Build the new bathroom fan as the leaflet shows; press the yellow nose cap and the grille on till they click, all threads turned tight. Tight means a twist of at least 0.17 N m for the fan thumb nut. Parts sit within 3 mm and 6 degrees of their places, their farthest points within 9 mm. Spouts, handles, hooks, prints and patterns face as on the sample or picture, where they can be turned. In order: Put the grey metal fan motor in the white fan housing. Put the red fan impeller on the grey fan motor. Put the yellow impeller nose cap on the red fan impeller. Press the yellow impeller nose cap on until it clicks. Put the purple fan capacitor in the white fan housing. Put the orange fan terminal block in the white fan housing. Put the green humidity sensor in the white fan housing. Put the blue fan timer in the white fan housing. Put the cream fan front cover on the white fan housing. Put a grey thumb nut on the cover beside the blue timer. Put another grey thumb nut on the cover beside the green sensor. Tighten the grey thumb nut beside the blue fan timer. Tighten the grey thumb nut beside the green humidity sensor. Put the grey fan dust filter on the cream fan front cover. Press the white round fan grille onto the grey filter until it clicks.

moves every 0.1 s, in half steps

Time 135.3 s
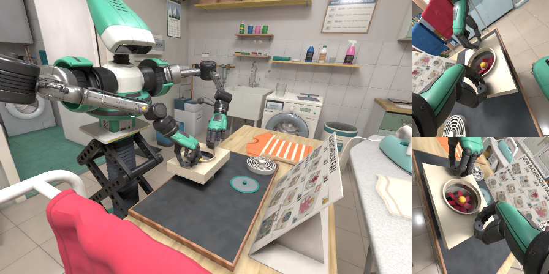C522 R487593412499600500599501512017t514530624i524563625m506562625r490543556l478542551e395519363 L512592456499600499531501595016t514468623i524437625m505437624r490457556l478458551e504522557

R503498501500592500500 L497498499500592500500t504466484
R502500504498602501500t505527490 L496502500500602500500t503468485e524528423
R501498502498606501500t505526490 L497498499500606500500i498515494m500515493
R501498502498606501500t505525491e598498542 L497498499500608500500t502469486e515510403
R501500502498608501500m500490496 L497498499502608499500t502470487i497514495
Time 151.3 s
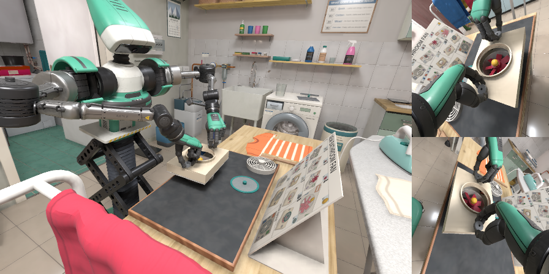C522 R487593411499600500580501560016t511531623i525562625m508564625r490541557l478541552e393530361 L511592456499600500479500598017t517470624i524438626m506438625r490459557l479460552e502527562

R500500500500554500500t509528488i497487495r500501499 L500498500500554500500t498477492i498512496m500511496r499499499
R500500500498554501500t510527490i497488496m498485494r500502499 L500498500500554500500t497476491i498513495m500512495l500499499
R499500498498554501500t511526490 L498500501500554500500r499498499
R499500498500556500500i497489496 L498498501498556501500t495477492l500499500
R499500498500556500500 L498498501498556501500t494478492i499513496m500511495e511510474
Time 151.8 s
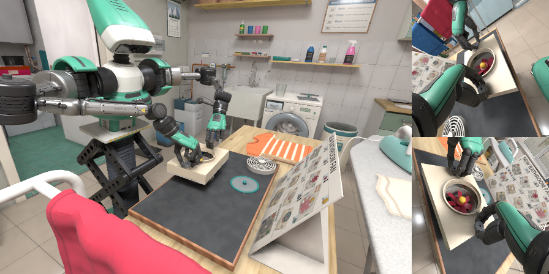C522 R487593412499600500599501515016t510531623i524561625m507565625r490543556l478542551e393529361 L511592456499600499529501596016t519469624i523437626m506438625r490457556l478458551e504530558

R501498497500556500500t512525490i497490496 L498498501500556500500
R501498497499554498500t513526490 L498498501500552500500t492479492
R501498497499540498500m499484493e526496506 L499500503500540500500
R501498497498528501500t514527489 L497500504502528499500t490480492
R498498501500498500500 L498498501500496500500
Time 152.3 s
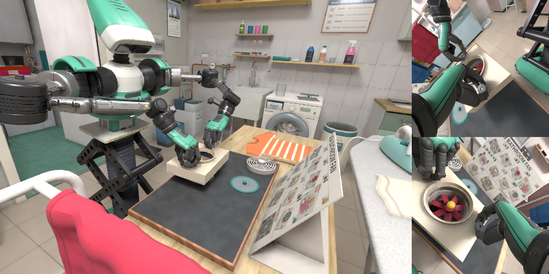C522 R487593412500600500597500476016t510531623i524560624m507565625r490543556l478542551e399529362 L511592455499600499563502578016t520469624i524437626m505438625r490457556l478458551e506533551

Rt515528488i498490496m498483492 L500498500t489481493i498512496
hold
R500500500500500500500
Lt490479492
Rt511523491i498492497m499487494 Lt495484495i499508498m500508497
Rt504509498i499497499m499495498 Lt497494498i500503499m500503499
Rt500499500i500501500m500501500 Lt500501500i500499500m500499500
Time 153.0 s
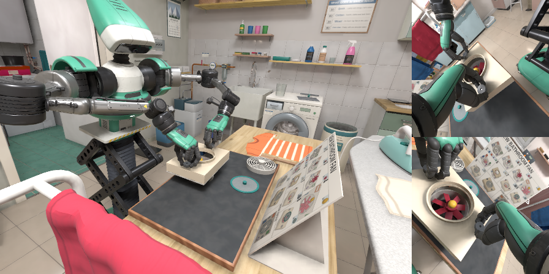C522 R487593412500600500598500482017t512531623i524560624m507565625r490543556l478542551e397529362 L511592455499600498558502581017t519470624i524438626m505438626r490457556l478458551e506533552

Rt500499500m500501500 Li500499500
Rt501499500i500502500m500502500 Lt499502500i500498500m500498500
Rt501499500i500503500m500502500 Lt499502500i500498500m500498500
Rt502495500i500506500m500505500r500500501l500500501 Lt499505500i500494500m500495500r500500501l500500501
R500498500t503492500i500510501m500506500r500498504l500498504 Lt498507500i500492499m501492499r500502504l501502503
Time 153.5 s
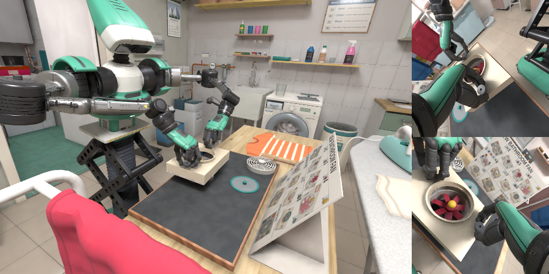C522 R487593412500600500598500481027t512526624i524566624m507570625r490543556l478542551e397529362 L511592455499600499558502581026t518474624i524433626m505433626r490457556l478458551e506533552

Ri500507501m500503500r500499503l501497504 Lt498505500m501494499r500501503l501502506
Rt502497501r500498506l500499504 Lt498503500r500502506l500501503
Ri500501500l500500502 Lt498501500i500499500l501502503
Rr500500504l500500502 Lm500499501r500500504l501501503
Rr500500502 Lr500500502
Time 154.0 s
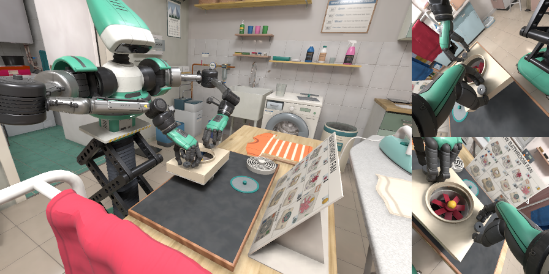C522 R487593412500600500598500481035t514521625i524571625m507572625r490541563l478540556e397529362 L511592455499600499558502581035t515478624i524428625m506428625r490459563l479461557e506533552

Rr500500502l500500502 Lr500500502l500500502
Rr500500502 Lr500500502l500500502
Rr500500502l501500502 Lm501499500r500500502
hold
hold
Rm499500500l500500501
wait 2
Lm500499500
hold
Lm499498500
hold
R500488496504502498500 L501486497t500501500i500499500m499497501
R498466485511508496500 L509458491
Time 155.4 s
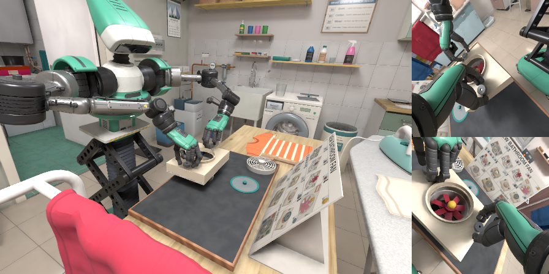C522 R487592412501600501598499480035t514521625i524572625m506572625r490541566l478539559e396529362 L511591455499600499558502581036t515479624i524428625m506427625r490460566l479461560e506532552

R499454469520514491500 L525448475500490500500m500500501
R498464446529522486500 L546468454501468502500m501501499e508480468
R499478428537528484500 L560496439502452504500e508484461
R499488420539530483500 L565516436502446504500
R500494422540528482500 L565528436500444504500
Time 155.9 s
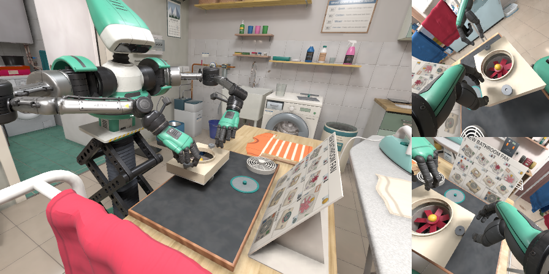C522 R487584397516595527591496459035t514521625i524572625m506572625r490541566l478539559e378531361 L523585443496600499531502595037t515479624i524427625m507427625r490460566l479461560e508529543

R500496425540528482500 L565530439499442503500
R498496426538528481500 L565534439499442503500e506498444
R498494430534528483500 L561540441499444503500e503494439
R499496444527522487500 L556548444501444502500
R499498473515510494500 L550560450501444502500
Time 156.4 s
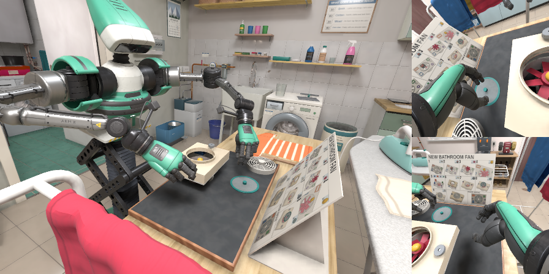C522 R488582379539578549578500438035t514521625i524572625m506572625r490541566l478539559e366533362 L540595427492600497479502598037t515479624i524427625m507427625r490460566l479461560e509529527

L537572464501446502500
L521574479500454500500
L507560492498468501500e496502468
R500498500 L499530498
L501508502499496498500
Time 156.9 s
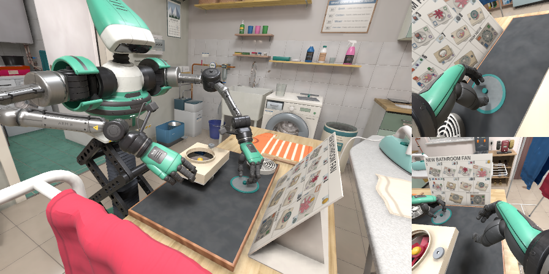C522 R488582379540577550578501437035t514521625i524572625m506572625r490541566l478539559e365533362 L545610421491599494447500585037t515479624i524427625m507427625r490460566l479461560e508530517

L501500502
hold
hold
L500516500502500499500t500495500i500504500m500504500
L500528500t500490500i500510500m500510500
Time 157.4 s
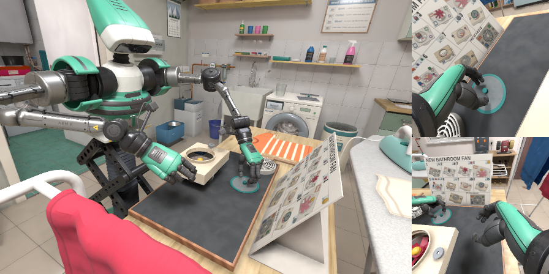C522 R488582379540577550578501437035t514521625i524572625m506572625r490541566l478539559e365533362 L545612421492600494447501585036t515479624i524428625m507427625r490460566l479461560e508531516

L498522501t500488500i500511500m500511500
Lt500489500i500511500m500511500
Lt500499499i500501500m499500500
Lt500496498i499501499m499500499r500500498l500500498
Lt501492497i499501499m499501499r500500497l501500497
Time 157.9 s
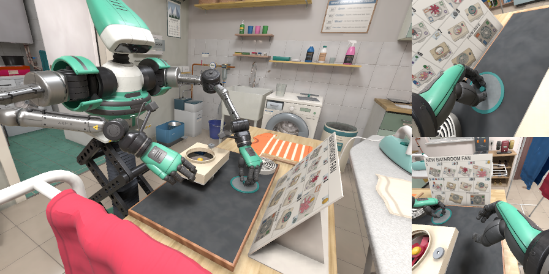C522 R488582379540577550578501437035t514521625i524572625m506572625r490541566l478539559e365533362 L545614421493600495447501585014t515468624i524438625m506438624r490460566l479461559e508532516

R500500500 Lt501487497i499507499m500506499
Lr500500497l501499497
Lt500492498i499506499r500500497
L500494500t500491497i499505498m500505499l501500498
L500466500i499505498r500500497l500500498
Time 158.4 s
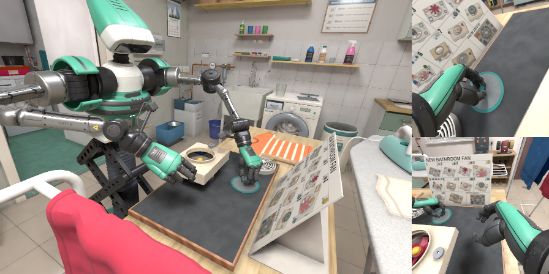C522 R488582379540577550578501437035t514521625i524572625m506572625r490541566l478539559e365533362 L545614421493600495447501585008t516463623i523441625m506441624r490460561l479460555e508532516

L498432501l500500498
L489408504m500505498r500499497l500500498e501444522
L474400507t500494499i500503499m500503499r500499497l500499498e498436529
L454406512t500494498i500504499m500504498e495436532
L436418517t500492498r500499498e492434534
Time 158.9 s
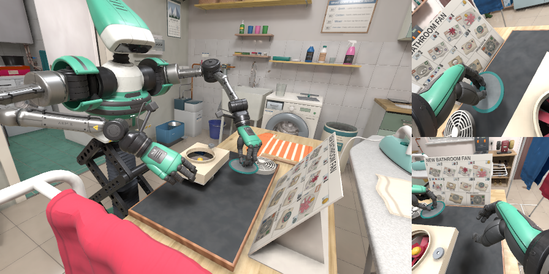C522 R488582379540577550578501437035t514521625i524572625m506572625r490541566l478539559e365533362 L540591423493600494447501585008t516464624i524441625m506441625r490459557l478460552e507518523

L420438521t501490497i499505499m500505498l500499499
L411454524r500499499
L404466525501500502500t501489497i499506498m500506498r499499499l500499499
L399476528e486464528
L396486528e487468521
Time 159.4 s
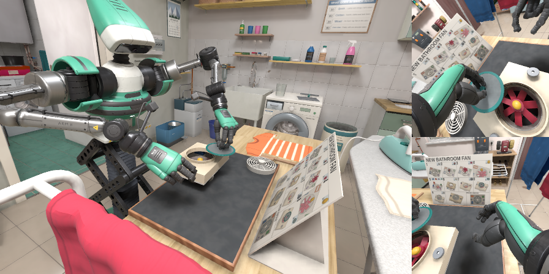C522 R488582379540577550578501437035t514521625i524572625m506572625r490541566l478539559e365534362 L515579429493600494447501585007t516463624i524442625m507441625r490458556l478458551e504504533

L403500526e489476513
L428528519
L458550512
L481538503501500502500t500491497i499504499r500499500
L494514501t500493498i499503499m499505498
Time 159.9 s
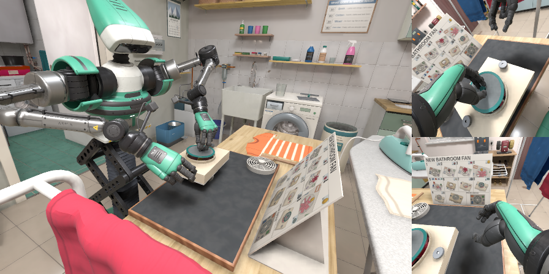C522 R488582379540577550578501437035t514521625i524572625m506572625r490541566l478539559e365533362 L499586433492600495447501585007t516463624i524442625m507441625r489457556l478458551e504504533

hold
Li499504499
Lm500504498
L501502502503500496500
L499506503505500493500
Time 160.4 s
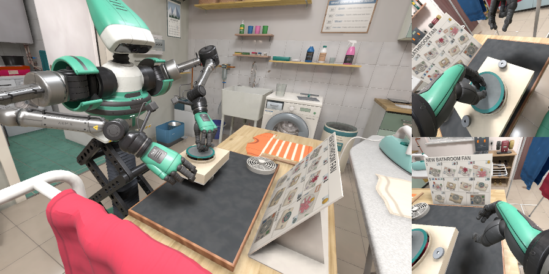C522 R488582379540577550578501437035t514521625i524572625m506572625r490541566l478539559e365533362 L499586433493600495447500585007t516464624i524441625m506441625r490457556l478458551e504504533

L498510501
L498510501
L498512501
L500512500
L500512500
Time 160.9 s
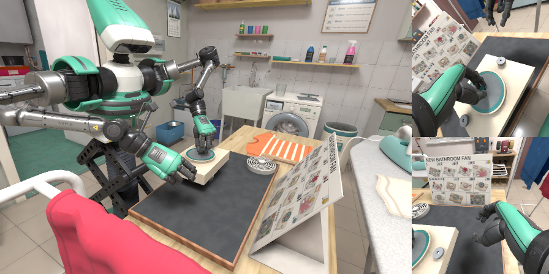C522 R488582379540577550578501437035t514521625i524572625m506572625r490541566l478539559e365533362 L499589433495600497447500585007t516464624i524441625m506441625r490457556l478458551e504505531

L500510500e501500497
L500508500e500498496
L500504500
hold
hold
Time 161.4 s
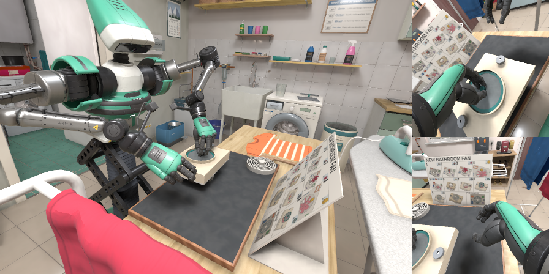C522 R488582379540577550578501437035t514521625i524572625m506572625r490541566l478539559e365533362 L499591433495600497447500585007t516464624i524441625m506441625r490457556l478458551e504505530

hold
Lt501495498i499503499m500503499
Lt500498500i500501500m500501500
Lt500501500i500499500m500499500
Lt500501500i500498500m500498500
Lt500502500i500498500m500498500
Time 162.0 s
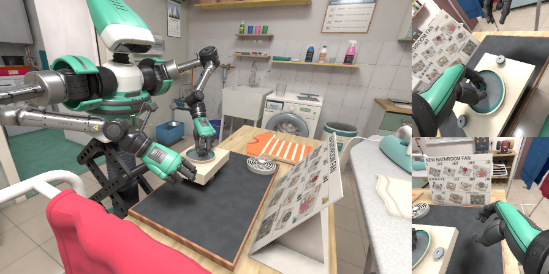C522 R488582379540577550578501437035t514521625i524572625m506572625r490541566l478539559e365533362 L499591433495600497447500585010t516465624i524440626m506440625r490457556l478458551e504505531

Lt500503500i500497500m500497500
Lt500507500i500494500m500494500r500501502l500501501
Lt499512500i500489500m500488500r500502503l500502504
Lt499516500i500485500m500484500r500502507l501503504
Lt499516500i500485500m500484500r500500505l501501505
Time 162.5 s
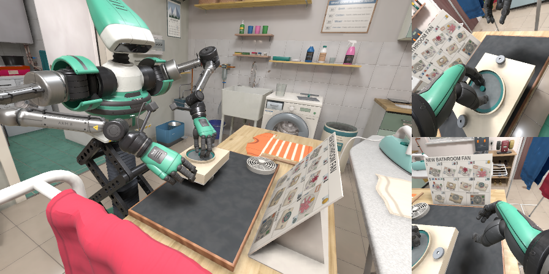C522 R488582379540577550578501437035t514521625i524572625m506572625r490541566l478539559e365533362 L499591433495600497447500585039t515479624i524426626m506425625r490459561l478461555e504505531

Lm500489500r500501503
Lm500493500r500500502l501500503
Lm500496500r500500502l501501502
Lr500500502l500500502
Lr500500502l500500502
hold
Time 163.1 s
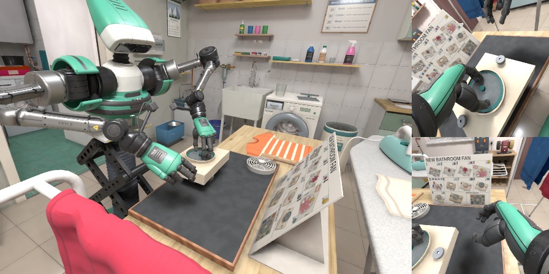C522 R488582379540577550578501437035t514521625i524572625m506572625r490541566l478539559e365533362 L499591433495600497447500585055t515488624i524419626m506416625r490459565l478461559e504505531

Lm501500501r500501501
hold
L500498500
L500494500m500501500
L503484501
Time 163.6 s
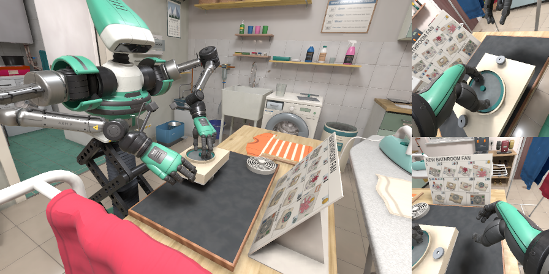C522 R488582379540577550578501437035t514521625i524572625m506572625r490541566l478539559e365533362 L499590433495600497447500585055t515488624i524419626m507416626r490460566l478461560e504505531

L512464505500498500500m499503500
L529452511500496500500
L556468519500494500500
L581490526498492501500e506524547
L593506531498492501500e509538545
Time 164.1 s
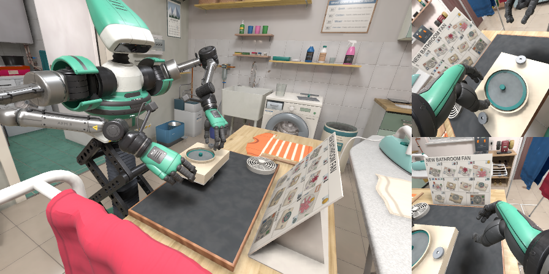C522 R488582379540577550578501437035t514521625i524572625m506572625r490541566l478539559e365533362 L513583438495600496443501582054t515488624i524419626m506419626r490460566l478461560e503505539

L594512533500492500500e506532536
L593510531500492500500e506534531
L593510531500492500500e506534527
L591510532500490500500
L591510532500490500500
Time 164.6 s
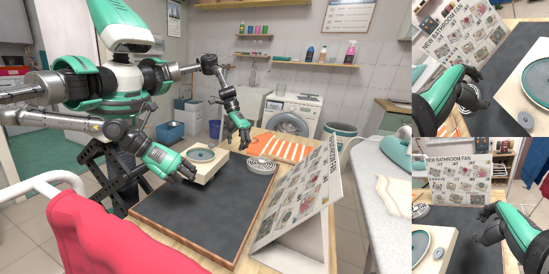C522 R488582379540577550578501437035t514521625i524572625m506572625r490541566l478539559e365533362 L538586447495600495436500577054t515488624i524419626m506419626r490460566l478461560e505513546

L593512531500492500500
L593514531497492499500
L590518530497490499500
L587524529500490500500e507522484
L578542525500492500500e510528476
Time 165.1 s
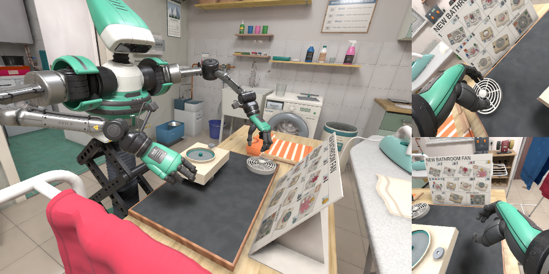C522 R488582379540577550578501437035t514521625i524572625m506572625r490541566l478539559e365533362 L563592456494600494430500571054t515488624i524419626m506419626r490460566l478461560e507520546

L564558521499492498500e510534476
L539566513499492498500e507534480
L515562503499494498500e505526481
L502536499
L498510501
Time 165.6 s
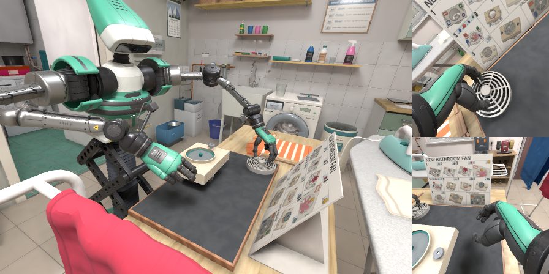C522 R488582379540577550578501437035t514521625i524572625m506572625r490541566l478539559e365533362 L571606458495600494427501568054t515488624i524419626m506419626r490460566l478461560e508527541

hold
hold
L499514498t500497500i500503500m500504500
L498528496t500491500i500509500m500510500
L498524496501500502500t500488500i500512500m500513500
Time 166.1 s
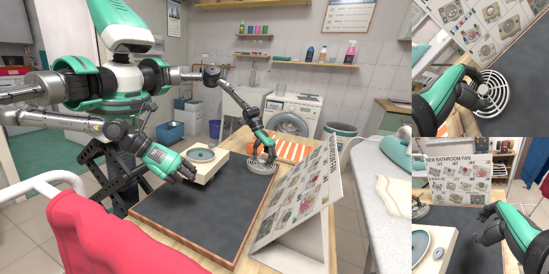C522 R488582379540577550578501437035t514521625i524572625m506572625r490541566l478539559e365533362 L570609458495600494427501568043t515483624i524424626m506425626r490460566l478461560e508529540

Lt500489500i500513500m500513500
Lt500490500i500506500m500501500
Lt500501500i500506500
Lt501490497i499505498m500508497r500500499l500500499
Lt502479493i498511496m500515495r500500497l501500497
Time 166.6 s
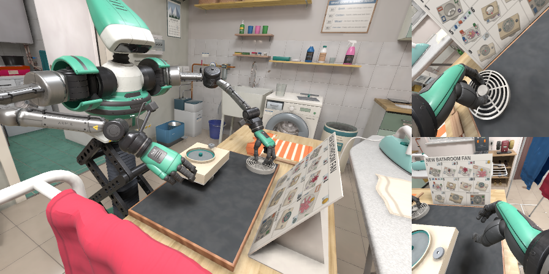C522 R488582379540577550578501437035t514521625i524572625m506572625r490541566l478539559e365533362 L570610457495600494427500568029t515476624i524436625m506428626r490460565l478461559e509529539

Lt503468488i498514495m500520493
Li498512496r500500497l501499497
Lt503468488m499520492r500500497l501499497
Li498512496m499521492
L498496501r500500497l500500498
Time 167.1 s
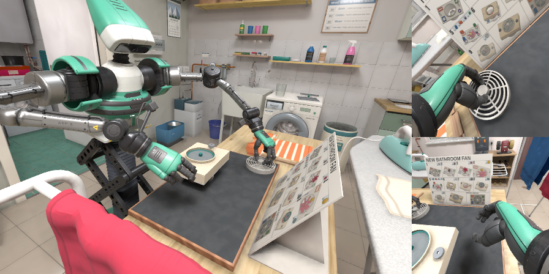C522 R488582379540577550578501437035t514521625i524572625m506572625r490541566l478539559e365533362 L570609457495600494427501568027t515474624i523437625m506428626r490460561l479460555e509529539

L498468501500504500500r500499497l500500498
L497434499500506500500t503472490i498514496m499520493l500500498
L483412494500512500500i498517494m499512496r500499498l500499498e494464522
L466408489501516502500t503472490r500499498e490458524
L446416482501516502500t504471489l500499499
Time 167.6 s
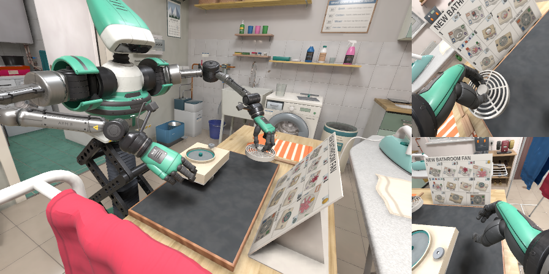C522 R488582379540577550578501437035t514521625i524572625m506572625r490541566l478539559e365533362 L565590456495600494434501575022t514473623i524436625m505435625r490459557l478459552e507522544

L429432475501516502500t504472490r500499499l500499499
L416450471500518500500t504474491i497515495m500511496
L408462471500518500500t504475492r499499499
L405474468501518502500t504476492i497514495m500510496r499499499
L402482467501518502500t504477493e495478496
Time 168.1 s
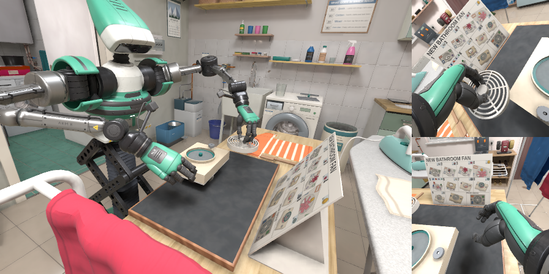C522 R488582379540577550578501437035t514521625i524572625m506572625r490541566l478539559e365533362 L541579447494600496447501585022t514473624i524436625m506435625r490458556l478458551e505516549

L402488467498516501500t503477493i498514496m500509497e495478496
L402490467498516501500e497480490
L402494467501518502500i498513496
L402492467501518502500t503478493
L402494467501516502500t503479494m500508497
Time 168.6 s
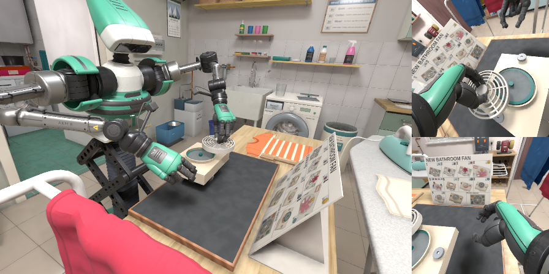C522 R488582379540577550578501437035t514521625i524572625m506572625r490541566l478539559e365533362 L514577438493600496461501592022t514473624i523436625m506435625r489457556l478458551e504510545

L405496468500516500500t503480494
L422514475500514500500i499512496e502492467
L446528482498512501500e504502475
L472522490e503504485
L492508498
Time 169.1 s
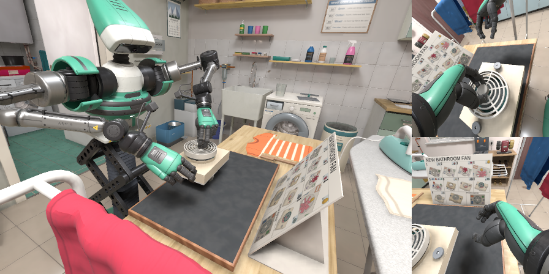C522 R488582379540577550578501437035t514521625i524572625m506572625r490541566l478539559e365533362 L499581433493600497470501595022t514473624i524436625m506435625r489457556l478458551e505509538

Lt503479494i498513496
hold
hold
hold
L500502500500498500500
L503508501496494500500
